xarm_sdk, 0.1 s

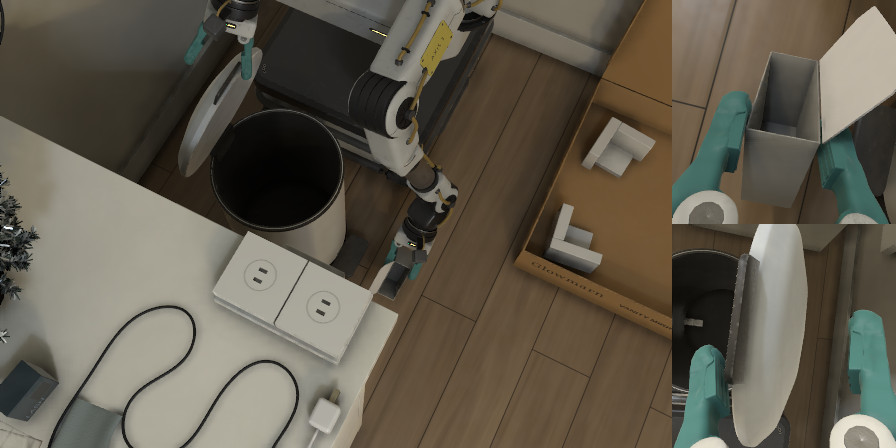R 393 -85 607, 56 -10 -82, 33 -88 33, 72. L 409 263 123, 61 -4 -79, 3 -100 7, 39. Camera 849 380 1546, -30 -18 -93, -46 89 -2
right.set_servo_cartesian([393.1, -85.2, 607.5, 158.0, -27.8, 31.1])
right.set_gripper_position(850)
left.set_servo_cartesian([408.9, 262.8, 122.7, 174.7, -37.1, 5.2])
left.set_gripper_position(457)

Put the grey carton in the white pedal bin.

right.set_servo_cartesian([393.1, -85.0, 607.5, 158.0, -27.8, 31.1])
left.set_servo_cartesian([427.0, 268.9, 123.8, 176.4, -37.3, 2.7])
left.set_gripper_position(431)
